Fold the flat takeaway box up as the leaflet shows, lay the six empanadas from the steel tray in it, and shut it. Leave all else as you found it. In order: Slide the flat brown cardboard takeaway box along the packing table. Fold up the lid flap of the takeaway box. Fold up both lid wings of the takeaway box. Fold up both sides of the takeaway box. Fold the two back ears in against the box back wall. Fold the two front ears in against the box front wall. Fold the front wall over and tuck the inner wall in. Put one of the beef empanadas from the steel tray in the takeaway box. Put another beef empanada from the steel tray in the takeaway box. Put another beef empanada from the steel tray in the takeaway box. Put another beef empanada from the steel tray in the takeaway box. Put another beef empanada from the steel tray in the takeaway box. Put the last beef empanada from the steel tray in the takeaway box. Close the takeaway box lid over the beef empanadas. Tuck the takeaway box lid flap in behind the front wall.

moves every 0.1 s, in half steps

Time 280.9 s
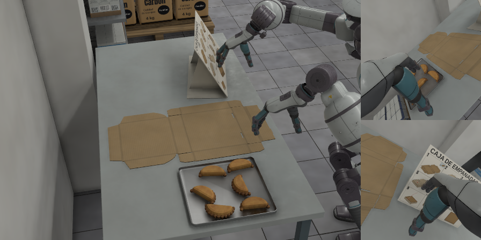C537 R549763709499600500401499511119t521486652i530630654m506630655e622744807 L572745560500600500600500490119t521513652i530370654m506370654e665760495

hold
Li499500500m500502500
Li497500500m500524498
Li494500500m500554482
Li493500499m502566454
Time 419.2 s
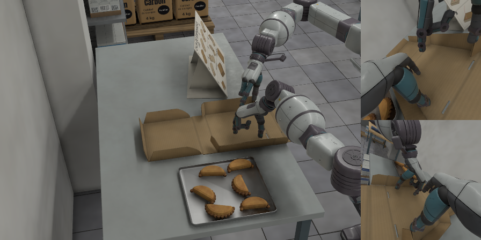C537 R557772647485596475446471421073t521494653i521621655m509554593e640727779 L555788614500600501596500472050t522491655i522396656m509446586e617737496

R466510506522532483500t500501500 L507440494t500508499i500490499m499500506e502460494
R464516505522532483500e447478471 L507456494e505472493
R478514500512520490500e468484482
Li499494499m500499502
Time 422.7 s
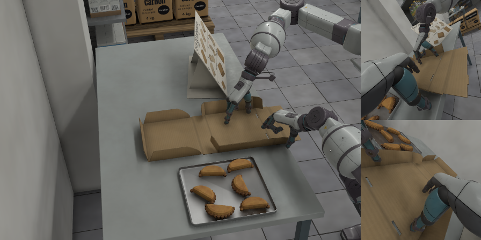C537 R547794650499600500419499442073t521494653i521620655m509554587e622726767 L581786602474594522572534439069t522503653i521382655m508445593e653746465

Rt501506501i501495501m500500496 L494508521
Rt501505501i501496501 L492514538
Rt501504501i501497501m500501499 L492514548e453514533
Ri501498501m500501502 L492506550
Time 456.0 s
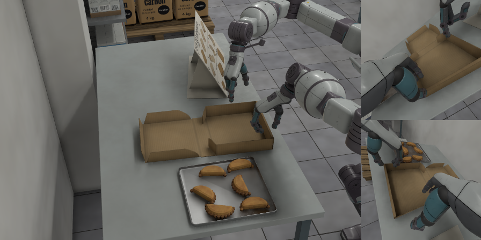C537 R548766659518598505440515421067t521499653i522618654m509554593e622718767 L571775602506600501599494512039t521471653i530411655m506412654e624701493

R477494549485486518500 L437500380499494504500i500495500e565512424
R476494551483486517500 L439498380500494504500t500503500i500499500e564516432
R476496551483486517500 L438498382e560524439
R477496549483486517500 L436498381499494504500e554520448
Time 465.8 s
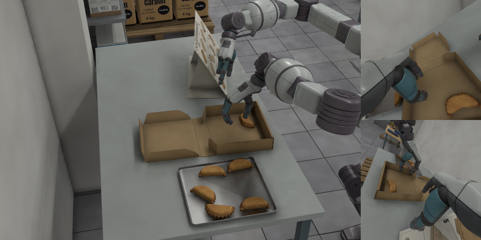C537 R536764682490597480462477410067t521499653i522618654m509554593e641728779 L542774616499600499594501534050t521477653i530407654m506407655e608699519

L444500378499470504500e527502446
L444502376497470503500e525506452
L444502378497468501500e520512458
L444502378497468501500e521506463
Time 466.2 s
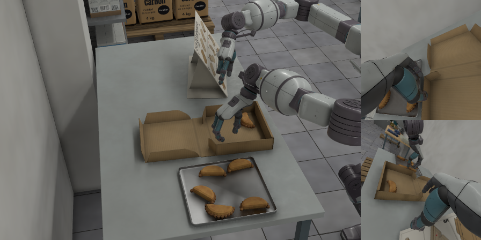C537 R536764682490597480462477410067t521499653i522618654m509554593e641728779 L530774590498600498584502554050t521477653i530407654m506407655e614701508

L446502379497470503500e518506468
L446500379497470503500e514510473
L446500379497470503500e514510475
L444502378497470503500e509510482
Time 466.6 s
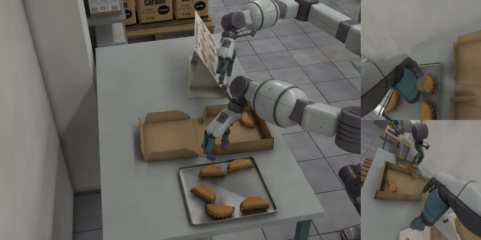C537 R536763682490597480462477410067t521499653i522618654m509554593e641728779 L519774565498600497570504571050t521477653i530407654m506407655e617703501

L445504381497470503500e504512489
L450502391497472503500e503510493
L456502406499476504500e500512496
L469500435499484504500e499510497
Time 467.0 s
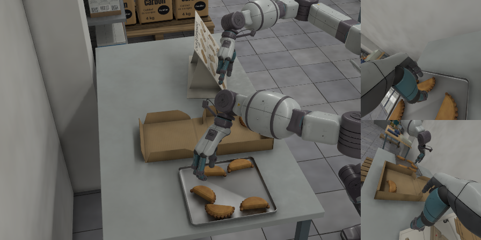C537 R536764682490597480462477410067t521499653i522618654m509554593e641727779 L508775541497600495554505584050t521477653i530407654m506407655e618705499

L481500461497490501500e497506503
L491498484
hold
L499498502499500502500
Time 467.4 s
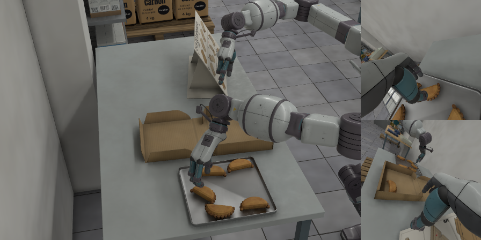C537 R536764682490597480462477410067t521499653i522618654m509554593e641728779 L506775536497600495550506586050t521477653i530407654m506407655e618706499

hold
L500506500
L503530499500510500500
L505558498499520502500
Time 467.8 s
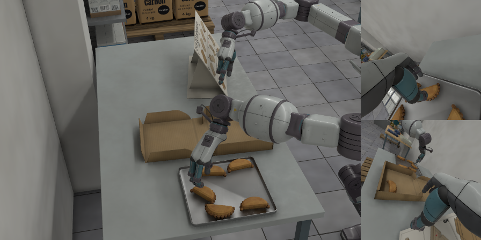C537 R536764682490597479462477410067t521499653i522618654m509554593e641728779 L506777536497600494552507585050t521477653i530407654m506407655e618707499

L506568496499522502500e512526475
L506560496499516502500e509520482
L503546499500510500500
L502540501i500501500m500501500
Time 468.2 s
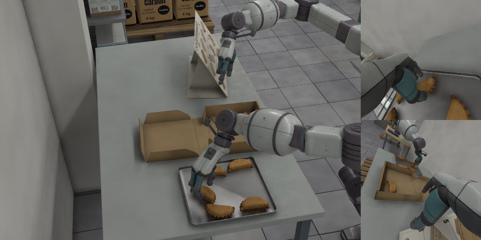C537 R536764682490597480462477410067t521499653i522618654m509554593e641728779 L507789535496600494562508578050t521477653i530407654m506407655e619712495

L498528499
L500526500
L503518499t501500500
hold
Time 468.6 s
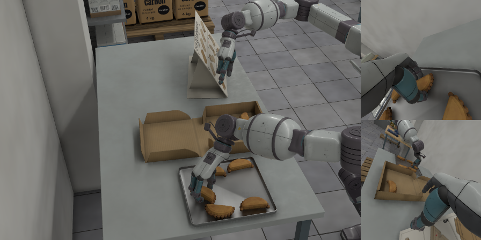C537 R536763682490597480462477410067t521499653i522618654m509554593e641728779 L507794535495600495563507578049t521476653i530408654m506407655e619715495

Lt500497500i500503500m500504500
L498508499t500498500i500501500m500501500
Lt501489499i500507499m500504499
Lt502479496i500512498m500507498
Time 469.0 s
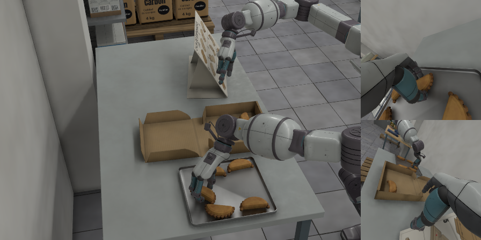C537 R536763682490597480462477410067t521499653i522618654m509554593e641728779 L507794536496600495563507578044t521475653i530411654m506410654e619715494

Lt502476495i500514497m500508498
Lt501485497i500509498m500506499
Lt500497500i500503500m500503500
Lt500506502i500497501m500500501
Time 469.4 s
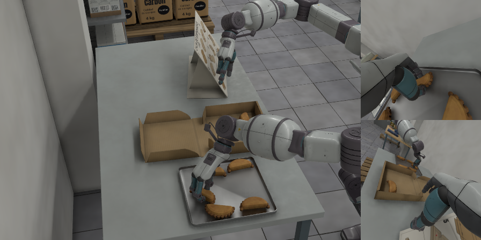C537 R536764682490597480462477410067t521499653i522618654m509554593e641728779 L507794535496600495563507578021t522459650i530420653m506416653e619715494

Lt500505502i500499501m500501501
Lt499504501
Lt500496499i500505499m500504499
Lt501487497i499511498m500507498
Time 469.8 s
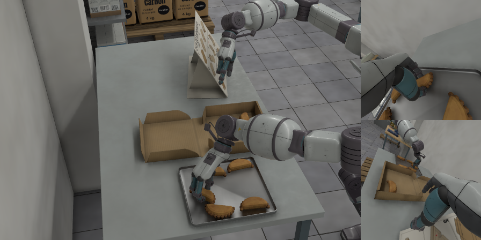C537 R536763682490597480462477410067t521499653i522618654m509554593e641728779 L507794535495600495563507578027t522463652i530417654m506416654e619715494

Lt502478494i499516496m500510497
L499504497t502475492i499517495m500510497
Lt502478492i500515495m500509497
Lt501481493i500514496m501508498
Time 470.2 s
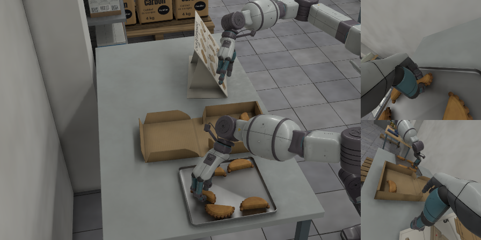C537 R536764682490597480462477410067t521499653i522618654m509554593e641728779 L507794535495600494563507578008t523452650i529425652m506423652e619716495

hold
Lt502482493i500515495m500507498
Lt502481493i500516495m500508498
hold
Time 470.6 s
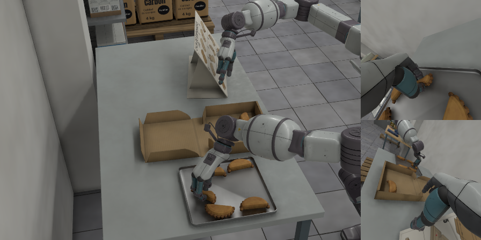C537 R536764682490597480462477410067t521499653i522618654m509554593e641728779 L507794535495600494563507578005t523451650i530426653m506425653e619715495

Lt501482494
Lt501484495i499514496
L500494500t501488496i499511496m500506498
L500474500t500490497i500509497m500506499e504482500
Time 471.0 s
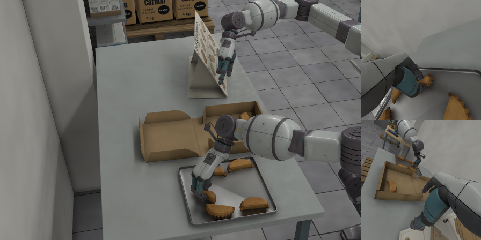C537 R536764682490597480462477410067t521499653i522618654m509554593e641728779 L507794535495600494563507578006t523452651i530427654m506426653e619715495

L500446500t500492498i500507498m500505499e507470498
L502416501t500494498i500505498m500504499e511458498
L509412510500502500500t500495499i500504499m500503499e511458498
L518420526500506500500t500496499i500503499e514458497
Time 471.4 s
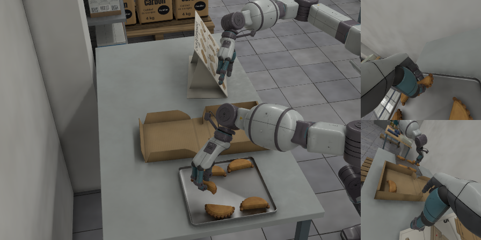C537 R536764682490597480462477410067t521499653i522618654m509554593e641728779 L507779536495600494563508577009t522456653i530427654m506426654e621708494

L535448550500514500500t499497499i500502500m500502499e513470494
L553480576500520500500t499497499i500502500e514480490
L563494593500526500500t499497500i500501500e511482493
L570504602501528498500t500499500m500501500
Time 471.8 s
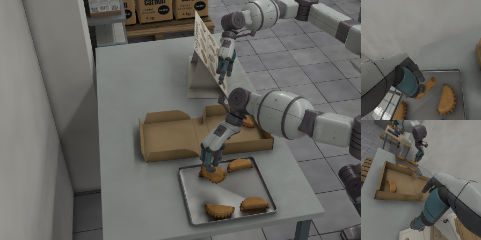C537 R536764682490597480462477410067t521499653i522618654m509554593e641728779 L517773550494600495573508568007t521455652i530428654m506428654e624702492

L572502602501528498500t500503501i500498501m500498501
L570504602501528498500e499494504
L547506567501520498500e498492506
L519502529
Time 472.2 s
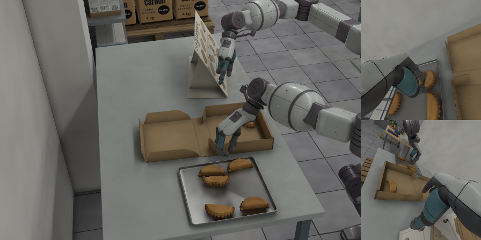C537 R536763682490597479462477410067t521499653i522618654m509554593e641727779 L530773569493600495584509553012t521458653i530426655m506426655e624701493

L501502503
hold
L500500500500500500500
hold
